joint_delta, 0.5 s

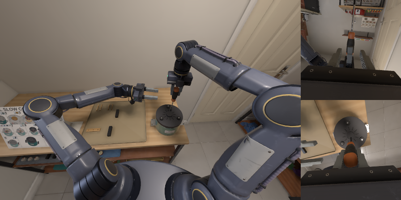R joints -19 27 13 73 -22 91 34, 468 -83 1211, -1 1 -100, -1 -100 -1, 28. L joints 45 50 65 101 31 49 75, 468 24 1189, 0 -100 -5, 100 0 0, 48. Torso joints 579. Base. Camera 52 10 1592, 67 7 -74, 11 -99 0

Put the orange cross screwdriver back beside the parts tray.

R500499500501500500500490 L400540494506511390496500 B500500500
